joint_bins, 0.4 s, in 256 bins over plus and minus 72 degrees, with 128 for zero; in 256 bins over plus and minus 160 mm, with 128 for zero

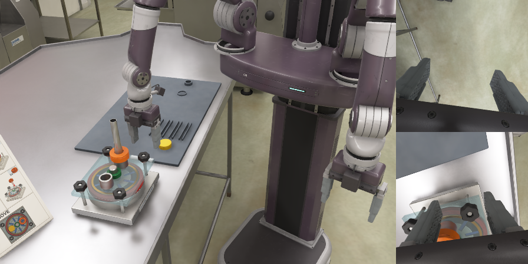R joints 17 28 45 90 0 18 -31, 396 -293 938, 0 0 -100, -23 97 0, 66. L joints 21 26 27 108 0 19 -21, 377 311 993, 0 0 -100, 0 100 0, 94. Torso joints 831. Base. Camera 1070 435 1630, -65 -51 -56, -60 80 -3

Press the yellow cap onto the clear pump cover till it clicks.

129 126 129 130 129 126 126 179 128 126 129 130 128 126 127 255 128 92 115 128
